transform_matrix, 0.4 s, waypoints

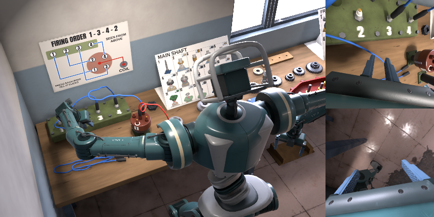R 137 -431 695, 0 0 -100, -70 -71 0, 110. L 535 460 863, 26 -41 -87, -32 -89 32, 26. Base. Camera -785 543 2211, 67 -24 -70, -37 -93 -3
right matrix: 0.714 -0.700 -0.002 0.137 -0.700 -0.714 0.000 -0.431 -0.002 0.001 -1.000 0.695; gripper: 0.110
left matrix: 0.910 -0.322 0.263 0.535 -0.196 -0.889 -0.413 0.460 0.366 0.324 -0.872 0.863; gripper: 0.026
base: 0.000 0.000 0.000

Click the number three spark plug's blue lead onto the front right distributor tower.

left matrix: 0.998 0.057 0.028 0.503 0.063 -0.931 -0.359 0.461 0.006 0.360 -0.933 0.858
